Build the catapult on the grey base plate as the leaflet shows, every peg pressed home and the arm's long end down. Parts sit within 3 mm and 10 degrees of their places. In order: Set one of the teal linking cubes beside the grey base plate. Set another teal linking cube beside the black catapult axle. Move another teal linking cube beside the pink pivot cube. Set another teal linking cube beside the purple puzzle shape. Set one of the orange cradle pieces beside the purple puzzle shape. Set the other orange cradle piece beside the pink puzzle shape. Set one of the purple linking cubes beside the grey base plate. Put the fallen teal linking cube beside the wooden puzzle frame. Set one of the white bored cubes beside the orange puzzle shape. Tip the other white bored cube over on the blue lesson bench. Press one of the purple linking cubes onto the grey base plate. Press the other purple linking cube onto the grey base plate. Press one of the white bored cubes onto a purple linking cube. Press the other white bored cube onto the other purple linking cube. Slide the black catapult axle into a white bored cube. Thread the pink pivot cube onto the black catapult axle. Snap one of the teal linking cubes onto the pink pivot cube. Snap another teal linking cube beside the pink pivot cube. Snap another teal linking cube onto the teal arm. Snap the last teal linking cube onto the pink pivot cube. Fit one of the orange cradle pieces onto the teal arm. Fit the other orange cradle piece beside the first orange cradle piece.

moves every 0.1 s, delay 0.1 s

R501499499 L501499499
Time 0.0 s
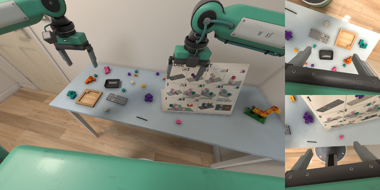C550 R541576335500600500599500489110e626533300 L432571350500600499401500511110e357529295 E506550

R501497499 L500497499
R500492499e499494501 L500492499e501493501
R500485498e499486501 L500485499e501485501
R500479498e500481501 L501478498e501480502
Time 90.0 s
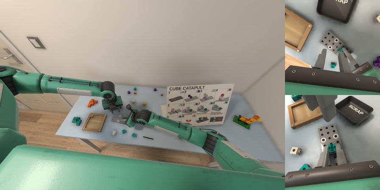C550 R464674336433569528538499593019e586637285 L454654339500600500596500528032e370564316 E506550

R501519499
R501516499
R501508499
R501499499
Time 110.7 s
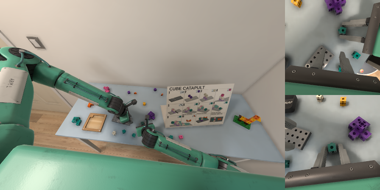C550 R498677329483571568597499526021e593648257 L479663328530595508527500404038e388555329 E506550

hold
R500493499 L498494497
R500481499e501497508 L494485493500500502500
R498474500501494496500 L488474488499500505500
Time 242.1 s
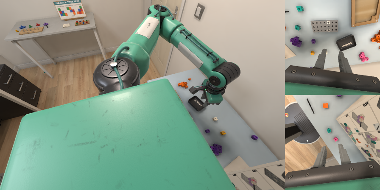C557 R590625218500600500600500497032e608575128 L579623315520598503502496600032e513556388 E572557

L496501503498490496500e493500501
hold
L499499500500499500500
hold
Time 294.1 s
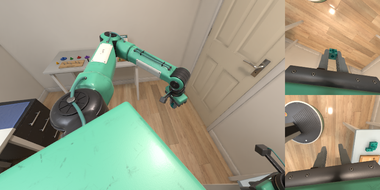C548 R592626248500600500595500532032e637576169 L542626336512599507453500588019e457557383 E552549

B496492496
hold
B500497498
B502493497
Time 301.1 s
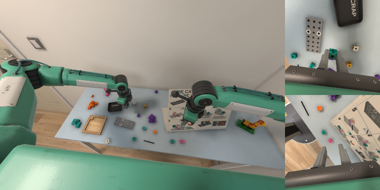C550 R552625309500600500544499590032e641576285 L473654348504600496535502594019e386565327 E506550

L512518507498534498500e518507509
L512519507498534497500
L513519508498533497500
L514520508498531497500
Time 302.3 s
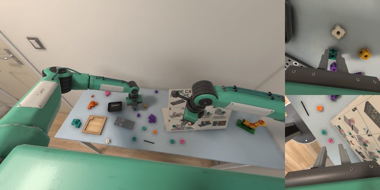C550 R552625309500600500544500590032e641575285 L485676355504599486597500523019e405578334 E506550

hold
hold
hold
L500499498
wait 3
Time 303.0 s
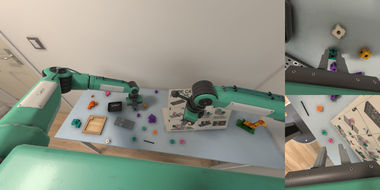C550 R552625309500600500544500590032e641575285 L485676355504599486597500523019e405578334 E506550

L499500499
L499502499
L499503500
L500503499
L500503499
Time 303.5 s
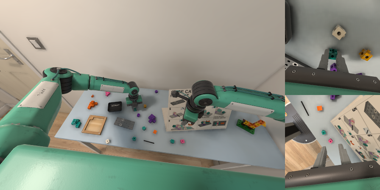C550 R552625309500600500544500590032e641575285 L485678355504599486597500523019e405579334 E506550

L499503499
L499499499
hold
hold
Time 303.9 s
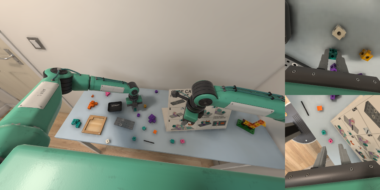C550 R552625310500600500544500590032e641576285 L485678355504599486597500523019e405579334 E506550

hold
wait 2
L500499499500500500513
hold
hold
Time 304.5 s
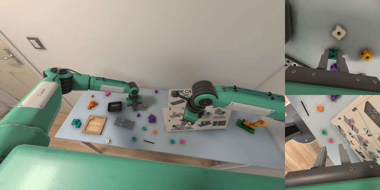C550 R552625309500600500544500590032e641575285 L485678355503599486597500523031e405579334 E506550

hold
L499496500
L499486501
L499475501499500500500
L499465502495500498500
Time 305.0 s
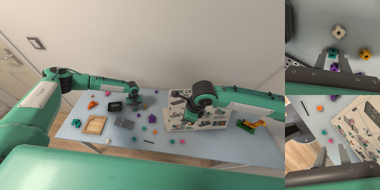C550 R552625309500600500544500590032e641575285 L485675355503599486597500523032e404578334 E506550

L498463504488500497500
L497472507478500495500
L498485509471500493500e518516503
L498503510469500492500e532528504
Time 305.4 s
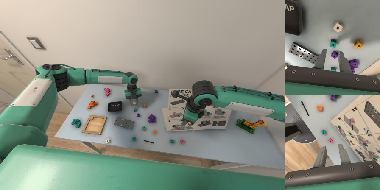C550 R552625310500600500544499590032e641576285 L484662358507594468597500523032e403575334 E506550

L498516509472500493500e541534503
L498521505481500495500
L499518502490500498500
L499510500
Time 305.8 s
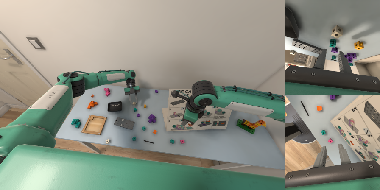C550 R552625309500600500544500590032e641575284 L483667362516573434597500523032e417587334 E506550

hold
hold
L499499499500500500500
hold
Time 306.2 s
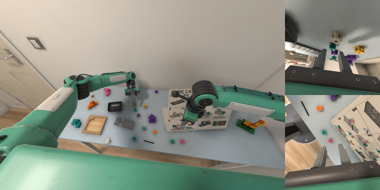C550 R552625309500600500544499590032e641575285 L483669362516571431597500523032e420590334 E506550

hold
L501508492501499499500
L502516484
L502517482500499499500
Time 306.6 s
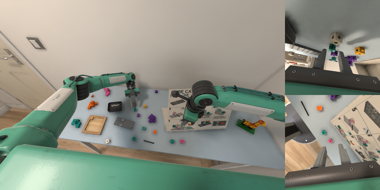C550 R552625309500600500544500590032e641575285 L483672360517571432597499524032e419591334 E506550

L502513486
L501507492
L500502497
hold
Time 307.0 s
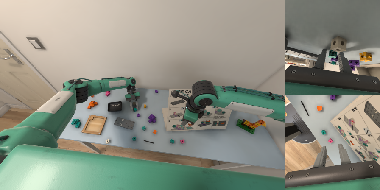C550 R552625309500600500544500590032e641575285 L484677355518571432597499525032e417594332 E506550

hold
L499499499500500500468
hold
hold
hold
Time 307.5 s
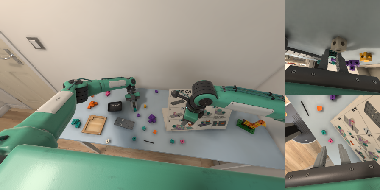C550 R552625309500600500544500590032e641575285 L484677356518571432597499525019e417594332 E506550

L500493499
L500482498e496490503
L498474496505502496500e481482502
L494472491512506490500
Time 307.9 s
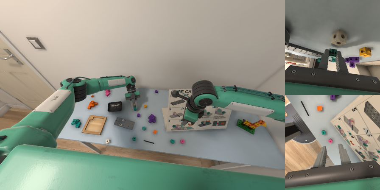C550 R552625309500600500544500590032e641576285 L484672355518572433597498524019e415592332 E506550

L491475487518509484500
L489480485521512481500
L489486484524514481500e451490480
L490490483525514482500e454490478
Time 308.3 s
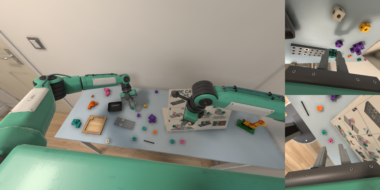C550 R552625309500600500544500590032e641576285 L481663350528583451595470505019e396585328 E506550

L490493484526514484500
L489495484526515485500
L489497484527515487500
L489500484528515488500
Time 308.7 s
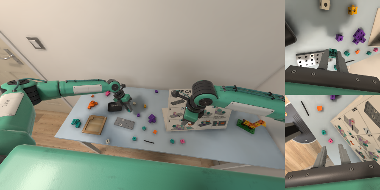C550 R552625309500600500544500590032e641575285 L477660344540588475585454473019e376581317 E506550

L489501484528515490500
L489503484529515492500
L490505485529514493500
L490507485529513494500
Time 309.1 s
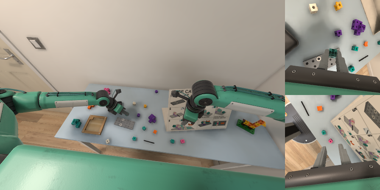C550 R552625310500600500544500590032e641575285 L472661337552585507565465433019e362581304 E506550

L490509486528512495500
L491511487526511497500
L493513490520508498500
L496515494513505499500
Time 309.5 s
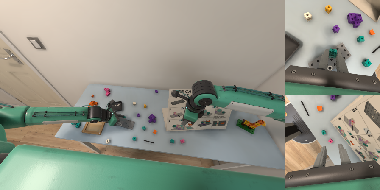C550 R552625310500600500544500590032e641576285 L468665331561574529550492414019e354585290 E506550

L498513497507502500500
L500506499503501500500
L500501499
hold
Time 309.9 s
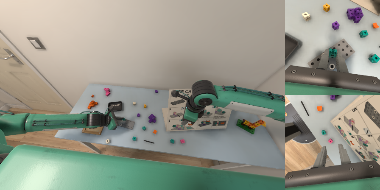C550 R552625310500600500544500590032e641576285 L467669330563570533548500412019e353590285 E506550

hold
L501502496
L501504493500500499500
L501505495
L500505498
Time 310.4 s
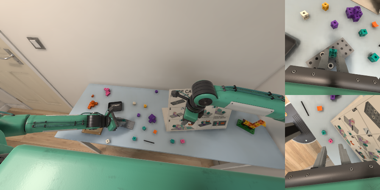C550 R552625310500600500544500590032e641576285 L467671329563570533547499412019e352591285 E506550

L500502499
hold
hold
L500500499501500500500
L500501499
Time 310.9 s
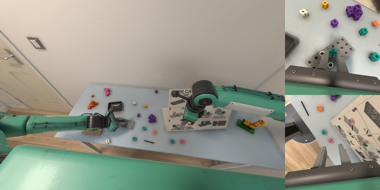C550 R552625310501600500544500590032e641576285 L467672329563570533547499412019e353591284 E506550

L500501498
L500500499500501500500
L501500499500502500500
L501500500500502500500
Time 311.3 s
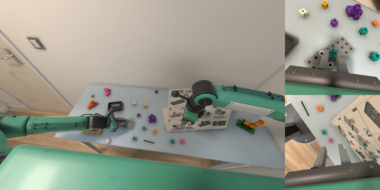C550 R552625310501600500544499590032e641576285 L467672328564570534547500412019e353592284 E506550

L500500500
L500500499501502500500
hold
hold
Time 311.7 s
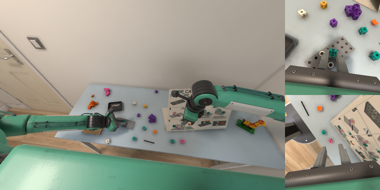C550 R552625310501600500544499590032e641576285 L467672329564569532545500411019e353591285 E506550

hold
hold
hold
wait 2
L500501500500501501500
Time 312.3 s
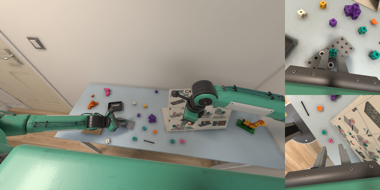C550 R552625310501600500544499590032e641576285 L467672328565569532544500410019e353590285 E506550

L500501500499502501500
L500502499
L500503499500502501500
L500505499
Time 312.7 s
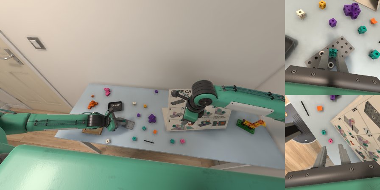C550 R552625310500600500544499590032e641576285 L467672329565570530542500409019e353589287 E506550

L500505499500502501500e504496509
L500505499500502501500e505495511
L500505499500503501500
hold
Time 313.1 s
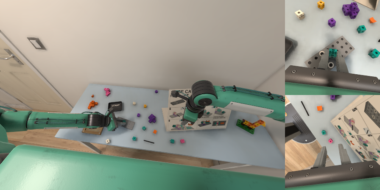C550 R552626310500600500544499590032e641576285 L467673329566569528540500408019e354587289 E506550

L500504499
hold
hold
L500505499500501501500
L500506499500502502500e505495511
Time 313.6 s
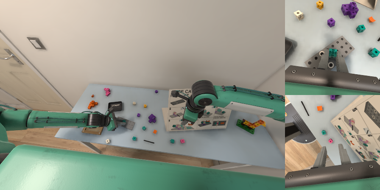C550 R552625310501600500544499590032e641576285 L467673329567569527538500408019e354586290 E506550

L500507499500502502500
L500508499500502502500
L500506499500503502500
hold
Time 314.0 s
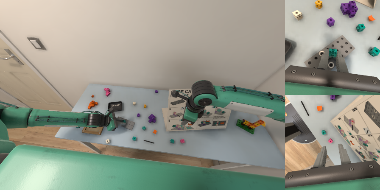C550 R552626310500600500544499590032e641576285 L467673329567569526536500407019e354585293 E506550

L500503499
L500502499
hold
hold
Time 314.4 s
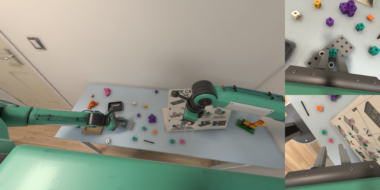C550 R552625310500600500544500590032e641576285 L467673329567570525534500406019e355583294 E506550

L500503499499501501500
L500503499498502501500e507490515
L500504499498502501500e508490516
L500505499498502501500e507493513
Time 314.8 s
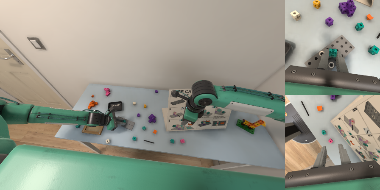C550 R552625310501600500544499590032e641576285 L467673329568570523533499405019e356581296 E506550

L500506499e506496510
L500507499499501501500
L500507499499502501500
hold
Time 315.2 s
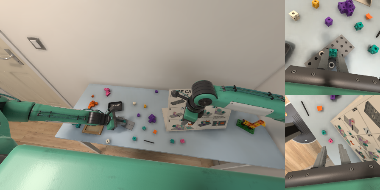C550 R552625310500600500544499590032e641576286 L467674329568570521531499405019e357579298 E506550

hold
L500505499500501501500
L500505499501502500500
L500505499501503500500
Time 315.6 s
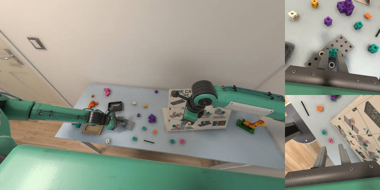C550 R552625310500600500544499590032e641576285 L467674329569570520529499404019e357578299 E506550

L500505499500503501500
L500505499500503501500
L500505499500503501500
hold
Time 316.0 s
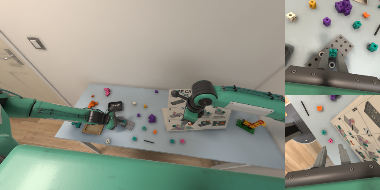C550 R552625310500600500544499590032e641576285 L467674329570569518525499403019e358576301 E506550

L500505499500502501500
L500505499500503501500
L500505499500503501500
hold
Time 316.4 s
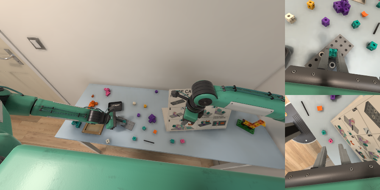C550 R552625310500600500544499590032e641576285 L467674329571569515522499402019e360574304 E506550

hold
L500505499501501502500
L500505499502502502500
L500505499502503502500
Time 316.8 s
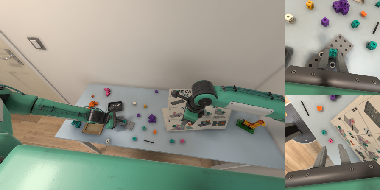C550 R552625310500600500544499590032e641576285 L467674329571569515521499402019e360573304 E506550

L500505499502503502500
L500506499502503502500
L500507499501503502500
L500509499501503502500
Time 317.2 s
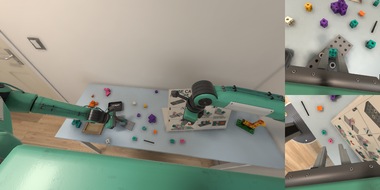C550 R552625310500600500544499590032e641576286 L467673329572568513517501402019e361572306 E506550

L500509499501503502500
hold
hold
L500505500495501500500
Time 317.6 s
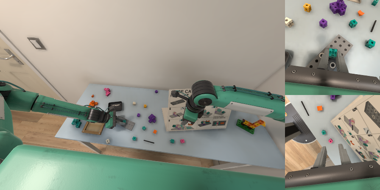C550 R552625310500600500544499590032e641576286 L467673329572568512515501401019e362570307 E506550

L500502500489500498500
L501501501485499498500e523478526
L501501500485499498500
L500502499490500499500
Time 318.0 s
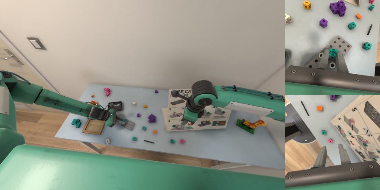C550 R552626310500600500544499590032e641576285 L467672329574567502515487402019e367564313 E506550

L499501498e506499505
L499499498498500499500e500501500
L500497498501499500500
L501494498507500501500
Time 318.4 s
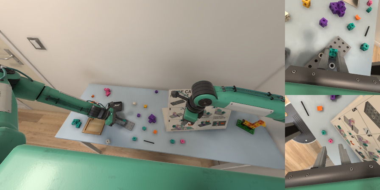C550 R552626310500600500544500590032e641576285 L467672329574567499515481403019e370562316 E506550

L501494497511500502500
L500496497512500502500
L500497498511500501500
L500498499507500501500
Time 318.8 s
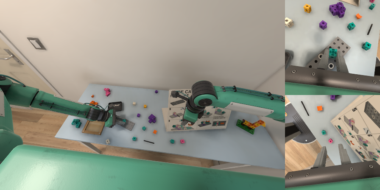C550 R552626310500600500544499590032e641576285 L467670328572568509515497401019e364565310 E506550

hold
hold
hold
hold
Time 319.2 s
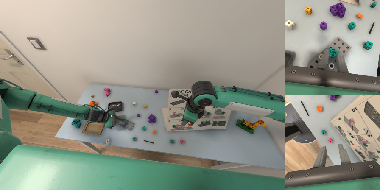C550 R552626310500600500544500590032e641576285 L467670328572568512516501401019e361568307 E506550

L498494498497496499500
L495490496492491499500
L492493494486483498500
L490499493480476497500
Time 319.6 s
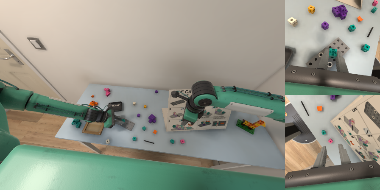C550 R552626310501600500544499590032e641576285 L466668327571569513525493404019e360566305 E506550

L489502493478473496500
L490502494478473496500
L492502494478472495500
L493501494478472495500e487516477
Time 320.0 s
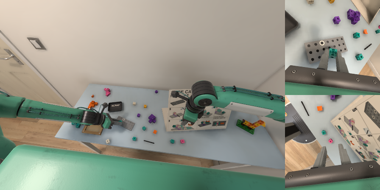C550 R552626310501600500544500590032e641576285 L461669325569570519559461429019e355569298 E506550

L492501495479472494500
L492501495479472494500
L492501495479472493500
L493501496480472493500
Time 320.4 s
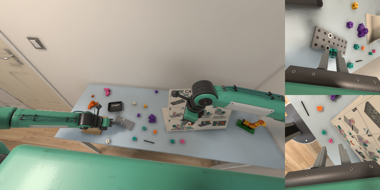C550 R552625310500600500544500590032e641576285 L458669323566572524575439476019e349576287 E506550

L493501496480471492500
L494501496480471492500
L493500495481472492500
L494500496481472491500
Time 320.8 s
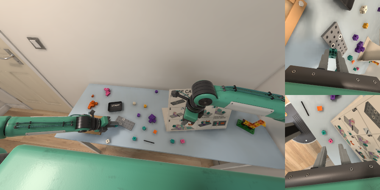C550 R552625310500600500544500590032e641576285 L455669322562573529567431528019e346581278 E506550

L493501496481471490500
L493501495482471490500
L493501495482471490500
L494501496482471489500
